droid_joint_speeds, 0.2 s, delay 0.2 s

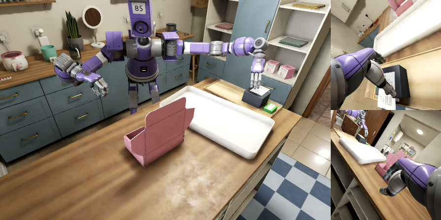R joints 82 53 -10 96 102 -85 -34, 538 -249 162, 18 33 -93, 43 82 38, 30, tips 15 25 124, 21 69 125, 4 69 126, -12 70 121. L joints 122 78 -59 48 100 -87 -65, 483 627 133, 8 14 -99, -84 54 0, 96, tips 15 10 124, 21 -103 125, 4 -104 125, -13 -104 122. Torso joints 301. Base. Camera 1416 -99 685, -79 16 -60, 18 98 3

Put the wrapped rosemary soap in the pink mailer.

[-0.01, 0.01, 0.01, 0.00, 0.01, 0.00, -0.01, 0.69, 0.000, 0.000, 0.000, 0.000, 0.000, 0.000, 0.000, 0.000, 0.000, 0.000, 0.000, 0.000, 0.00, 0.01, 0.00, 0.03, 0.00, 0.00, 0.02, 0.00, 0.000, 0.000, 0.000, 0.000, 0.000, 0.000, 0.000, 0.000, 0.000, 0.000, 0.000, 0.000, 0.000, -0.093, 0.176, -0.24]
